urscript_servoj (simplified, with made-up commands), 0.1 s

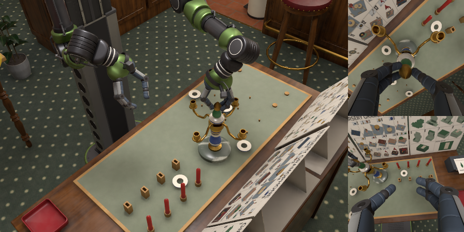R joints 18 1 130 50 -104 84, 522 -250 358, 57 0 -82, 0 -100 -1, 42, tips 0 -30 145, 12 29 147, -12 29 147. L joints -17 50 43 37 -108 71, 662 -26 261, 2 1 -100, -69 -73 -1, 18, tips 0 19 145, 12 -17 146, -12 -17 146. Torso joints 838. Base. Camera 1182 -725 1112, -50 48 -72, 72 70 -4
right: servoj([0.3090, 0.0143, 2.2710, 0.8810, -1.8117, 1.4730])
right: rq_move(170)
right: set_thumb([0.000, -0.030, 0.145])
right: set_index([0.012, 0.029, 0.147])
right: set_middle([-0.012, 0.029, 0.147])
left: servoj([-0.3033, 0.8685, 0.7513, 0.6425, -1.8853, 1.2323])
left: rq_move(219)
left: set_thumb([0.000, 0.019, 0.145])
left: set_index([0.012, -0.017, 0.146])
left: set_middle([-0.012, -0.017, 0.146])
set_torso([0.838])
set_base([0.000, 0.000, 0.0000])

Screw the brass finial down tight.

right: servoj([0.3087, 0.0159, 2.2698, 0.8814, -1.8125, 1.4741])
right: rq_move(171)
right: set_index([0.012, 0.028, 0.146])
right: set_middle([-0.012, 0.029, 0.146])
left: servoj([-0.3173, 0.9722, 0.5488, 0.5538, -1.9544, 0.9628])
left: rq_move(220)
left: set_thumb([0.000, 0.020, 0.145])
left: set_index([0.012, -0.018, 0.146])
left: set_middle([-0.012, -0.018, 0.146])
set_base([0.000, 0.000, -0.0002])
